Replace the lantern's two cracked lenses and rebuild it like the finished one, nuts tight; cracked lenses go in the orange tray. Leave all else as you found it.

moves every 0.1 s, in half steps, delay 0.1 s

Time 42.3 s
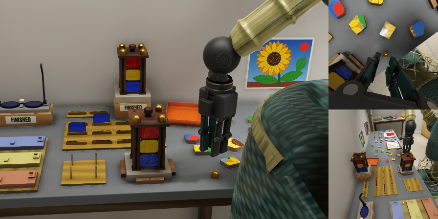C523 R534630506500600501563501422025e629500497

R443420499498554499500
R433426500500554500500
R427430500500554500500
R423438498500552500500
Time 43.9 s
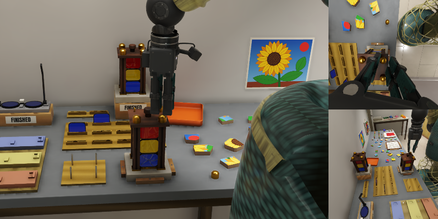C523 R502606505500600500487500401025e600487475

R502528501e487504503
R501526498e487504500
R501514498e491502500
R500504500e497500501
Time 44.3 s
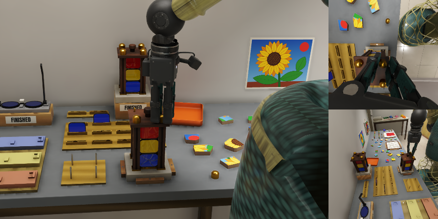C523 R502612505500600500487500401025e598488475

hold
R500500500500500500483
hold
hold
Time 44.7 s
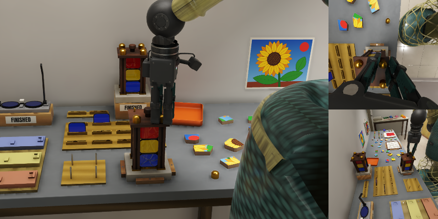C523 R502612505500600500487500401019e598488476

hold
R498500499500492500500
R498500499500456500500
R498500499498418499500
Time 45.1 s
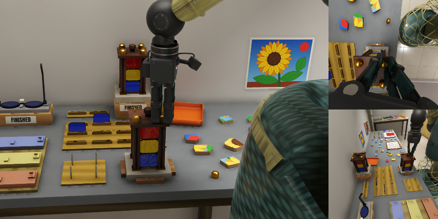C523 R502612505500600501493501400017e598488476

R500500500497398501500
R498500499497394501500
R498500499499394502500
R498500499499394502500
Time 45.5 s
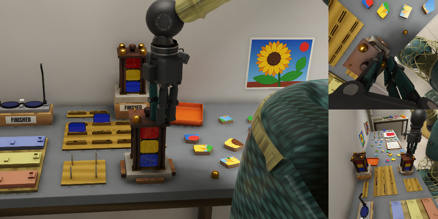C523 R502612506501600501562500422017e606497491

R498500499497396501500
R498500499497396501500
R498502499497394501500
R498502499499394502500
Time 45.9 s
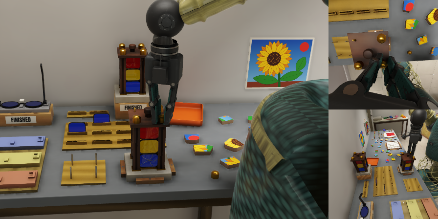C523 R502612506500600500599500489017e613509506

R498502499499396502500
R498502499499396502500
R498502499497394501500
R498502499497396501500
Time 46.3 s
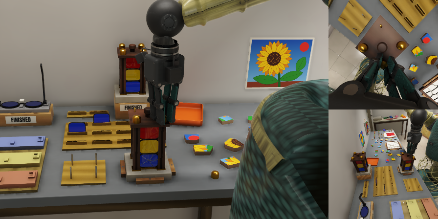C523 R503612506500600501578499563017e617521518

R498502499499396502500
R498502499499396502500
R498502499499394502500
R498502499499394502500
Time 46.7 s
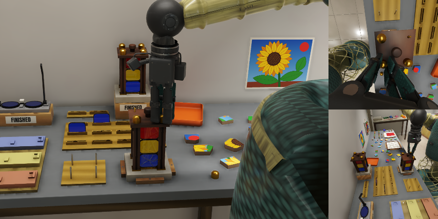C523 R503612506500600501511499599017e619533526

R496502498497396501500
R496502498498396499500
R498502499500396500500
R498502499499394502500
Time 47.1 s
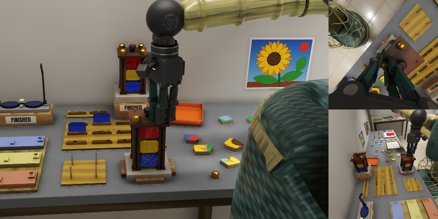C523 R503612506500600500437500578017e619544531

R498502499499394502500
R498502499499396502500
R498502499500396500500e496550518
R498502499500396500500
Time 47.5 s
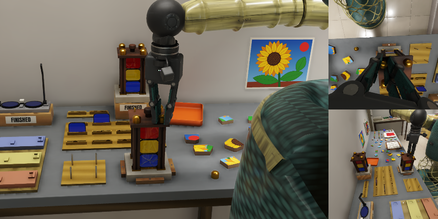C523 R503612506500600500401500510017e619554535

R498502499499396502500
R498502499499396502500
R498500499500396500500
R498500499500396500500e492544512
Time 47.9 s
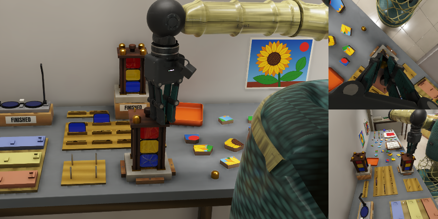C523 R503612506500600500422500437017e618563538

R498500499500396500500
R498502499499402502500
R498500499500438500500
R498500499500478500510
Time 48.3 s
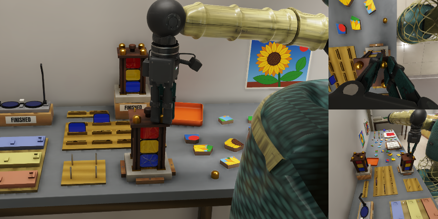C523 R503612506500600500484500401017e617571540

R498502499500496500508
hold
R500500500500502500500
hold
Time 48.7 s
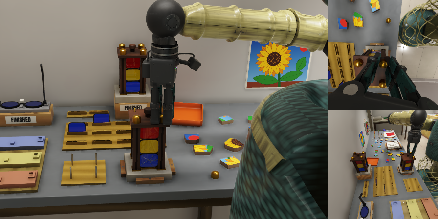C523 R503612506500600500488500401025e616572540

hold
R497478496500516500500
R496460496500536500500
R497468496500566500500
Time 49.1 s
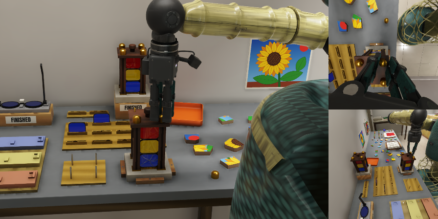C523 R502609506500600500479500402025e616570540

R499490497498592499500
R500500500500604500500e507466490
R500500500500606500500
R500498500500606500500
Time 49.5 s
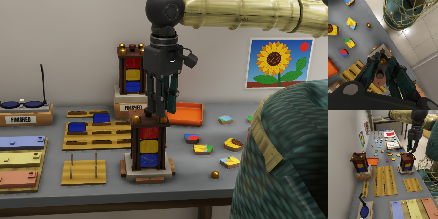C523 R502607506500600500422500437025e617562538

R502498501500606500500
R500500500500606500500
R500500500500606500500e505460485
R500500500500606500500
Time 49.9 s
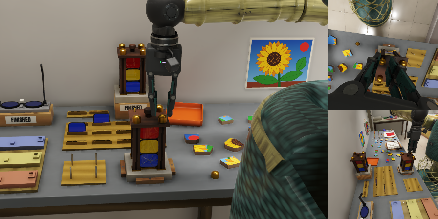C523 R502606506500600500401500513025e619552534

R500500500500606500500
R501498498500606500500
R500498500500606500500
R500500500500608500500
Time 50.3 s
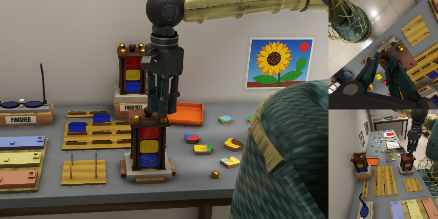C523 R502606506500600500440500580025e619542530

R500500500500606500500
R500498500500606500500
R500498500500606500500e499452470
R500500500500606500500
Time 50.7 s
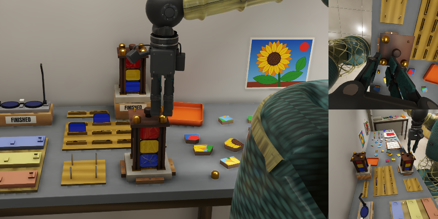C523 R502606506500600500516500599025e619530523

R500500500500606500500
R500498500500604500500
R500498500500606500500
R500500500500606500500
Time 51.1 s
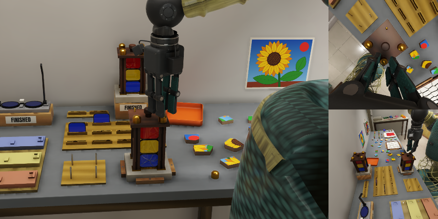C523 R502606506500600500582500558025e618518515

R500498500500606500500
R500498500501606498500
R500498500501606498500
R500500500500606500500
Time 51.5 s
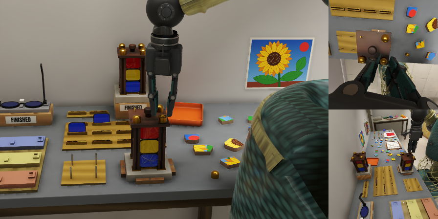C523 R502606506500600500598500482025e614506503

R500500500500606500500
R502498501500604500500
R500498500501606498500
R500498500501606498500
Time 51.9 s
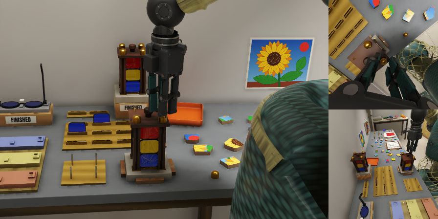C523 R502606506500600499556500417025e608494489

R499502502503602499500
R501514503502576501500
R502526501500548500500
R500526500500524500500
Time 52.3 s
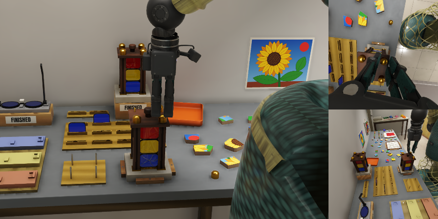C523 R502608506500600500493500400025e598486473

R500518500
hold
hold
hold
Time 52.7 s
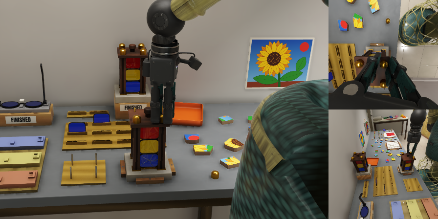C523 R502612506500600500486500401025e595487471

R498500499
hold
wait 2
R499502502500500500483
hold
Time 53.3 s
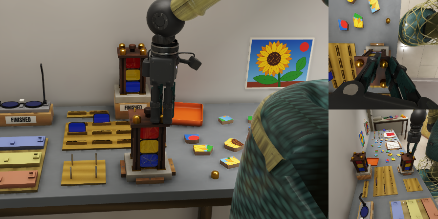C523 R502612506500600500487500401025e595487471

hold
hold
R497498501500492500500
R497498501500456500500
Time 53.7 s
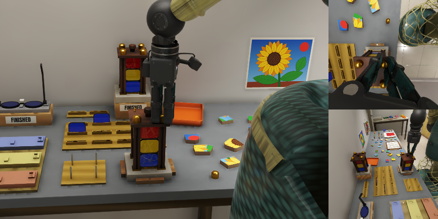C523 R502612506500600500487500401017e595487471

R497498501500418500500e536526562
R499500502499400502500
R500500500497396501500
R498500499497394501500
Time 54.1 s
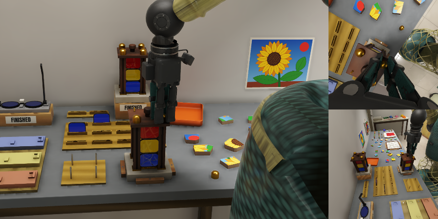C523 R502612506501600501546500411017e601491482

R498500499497394501500
R497500501499394502500e534552570
R497500501499394502500
R498500499499394502500
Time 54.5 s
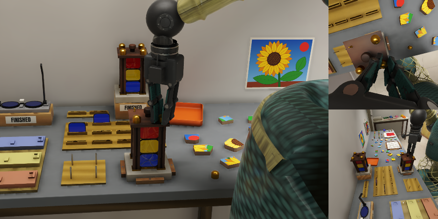C523 R502612506500600500595500469017e610502499

R498500499499394502500
R498500499497394501500
R497500501497394501500
R497500501499396502500
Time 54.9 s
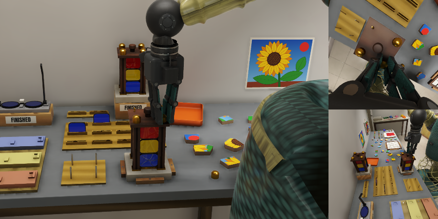C523 R502612506501600500589499546017e615515512

R497500501499394502500
R498500499499394502500
R498500499499394502500
R498500499499394502500
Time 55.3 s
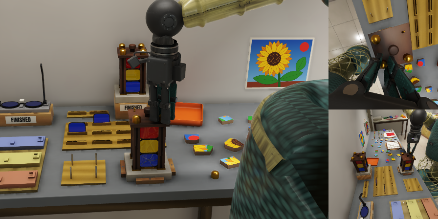C523 R503612506500600500530499595017e618527522

R497500501499394502500
R497500501499394502500
R497500501499394502500
R497500501499396502500
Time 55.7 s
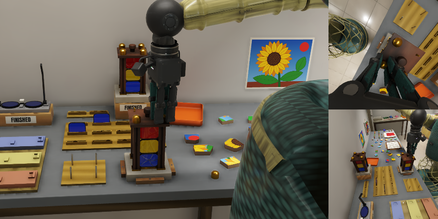C523 R503612506500600500454500589017e619539529

R497500501499396502500
R497500501500394500500
R497500501500394500500
R498500499499394502500
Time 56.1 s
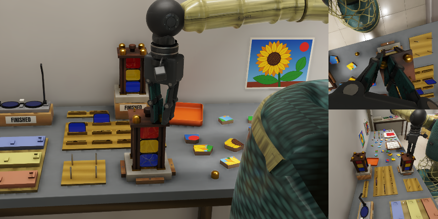C523 R503612506500600500405500530017e619549533

R498500499499396502500
R497500501499394502500e494550517
R497500501500394500500
R497500501499396502500
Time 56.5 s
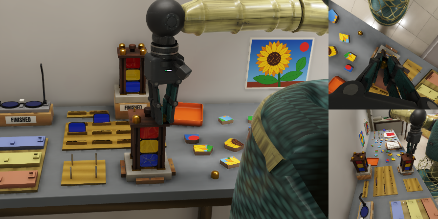C523 R503612506500600500411500454017e618558537

R498500499499394502500
R498500499499394502500e493542510
R497500501499402502500
R497500501499440502500
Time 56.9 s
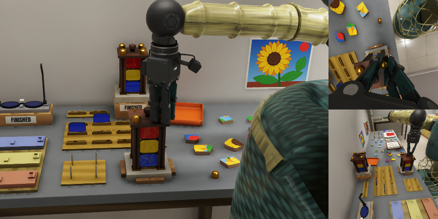C523 R503612506500600500470500405017e617567539

R497500501500478500510
R497500501500496500508
hold
hold
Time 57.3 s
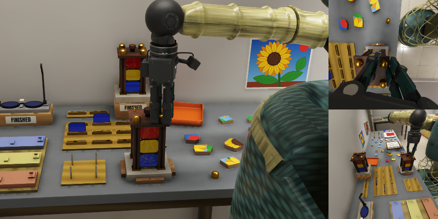C523 R502612507501600500487500401025e616569540

hold
hold
R498478495500516500500
R499462493500536500500
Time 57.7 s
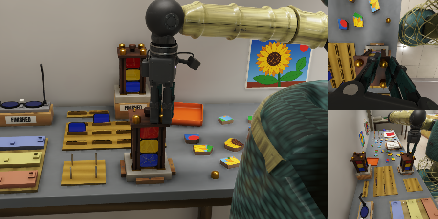C523 R502612507501600500486500401025e616569540

R498470495500566500500
R498490499500592500500e504466491
R499498502500604500500e507466490
R500500500500606500500
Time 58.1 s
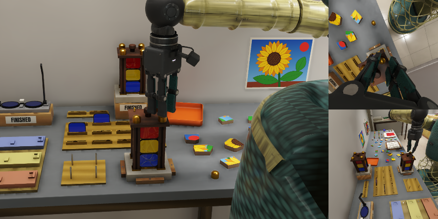C523 R502606506500600500436500423025e617562538

R501500498501606498500
R500500500500606500500
R500498500500606500500
R502498501500604500500e506458483
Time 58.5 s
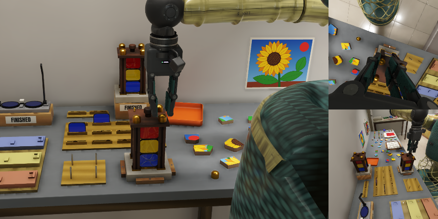C523 R502607506500600500400500493025e618552535

R500500500500606500500
R500500500500606500500
R500498500500606500500
R501498498500606500500
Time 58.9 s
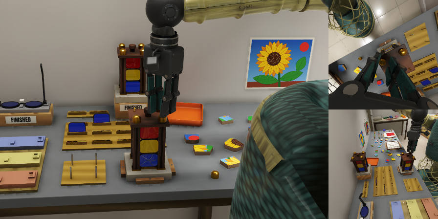C523 R502607506500600500426500567025e619542530

R500500500500604500500
R500500500500606500500
R500498500500606500500
R500498500500606500500
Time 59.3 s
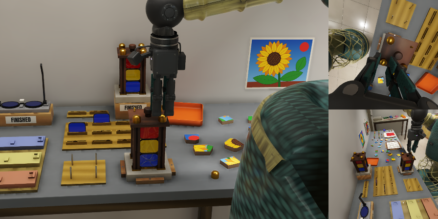C523 R502607506500600500496500600025e619530524

R500498500500606500500
R500500500500606500500
R500500500500606500500
R500498500500606500500
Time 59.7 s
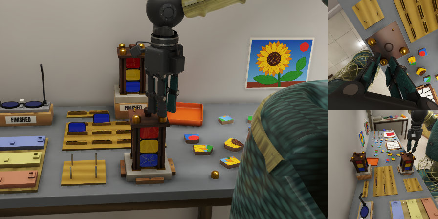C523 R502607506500600500569500573025e618518515

R500498500501604498500
R500498500501606498500
R500498500500606500500
R502498501500606500500
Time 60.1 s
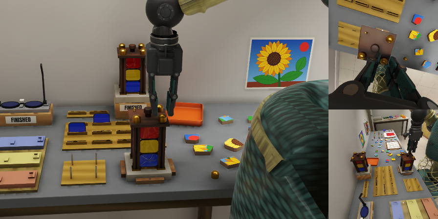C523 R502606506500600500600500501025e613505503

R502500501500606500500
R500500500502604501500
R500498500501606498500
R500498500501606498500
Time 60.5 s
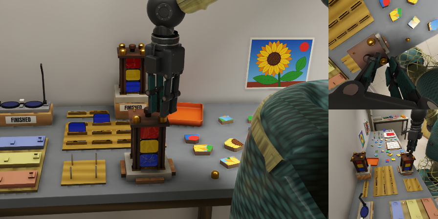C523 R502607506500600500571500429025e607494488

R499500502500606500500
R499502502500600500500
R500514500500578500500e470488465
R501526498500548500500e484502497
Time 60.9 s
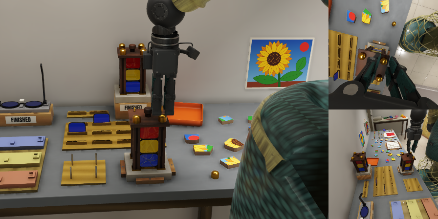C523 R502607506500600500502500400025e598486471

R502526501500522500500e488504505
R500516500e492504503
R499506497e496502500
R500502500500500500500
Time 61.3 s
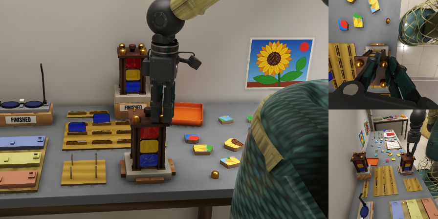C523 R502612506500600500487500401025e595486471

hold
hold
R498498499
R498498499500500500484
hold
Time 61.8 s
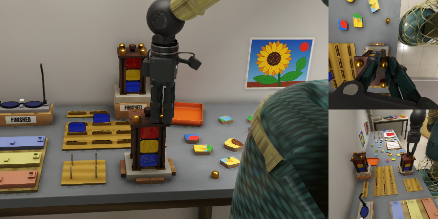C523 R502612506500600500487500401025e595486471

R501498498
hold
R498498499500492500500
R498498499500456500500
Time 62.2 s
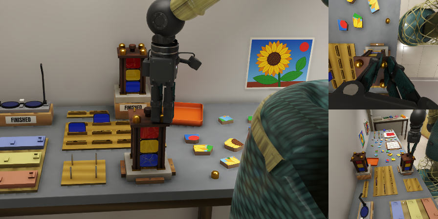C523 R502612506500600500487500401017e595486470

R498498499500418500500
R500498500499400502500
R500500500499396502500
R498500499499396502500
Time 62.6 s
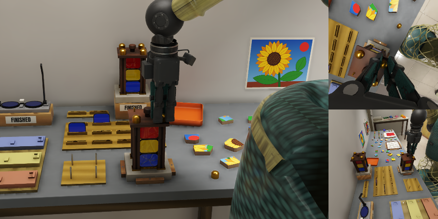C523 R502611506501600500537500407017e601491482

R498498499499394502500
R498500499497396501500
R498500499497396501500
R498500499499394502500
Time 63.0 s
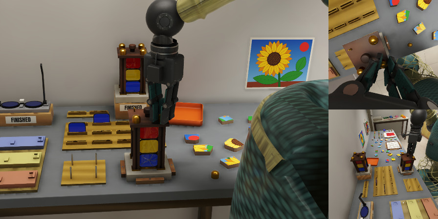C523 R502611506500600500592500460017e610502499

R498500499499396502500
R498500499499396502500
R498500499499396502500
R498500499499396502500
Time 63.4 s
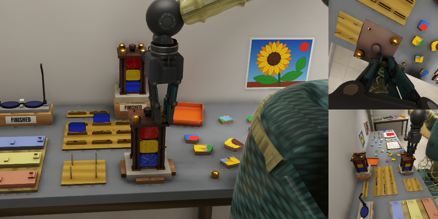C523 R502611506500600500593500537017e615515512

R498500499500396500500
R498500499499396502500
R498500499497396501500
R498500499499396502500
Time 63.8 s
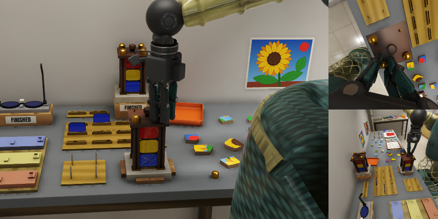C523 R502611506500600501539499592017e618527522

R498500499500396500500
R498500499500394500500
R499500497499394502500
R499500497499396502500
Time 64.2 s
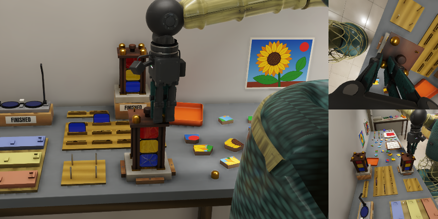C523 R502611506500600501462500593017e619539529

R497500496498396499500
R496500498498396499500
R499500497500396500500
R499500497499396502500
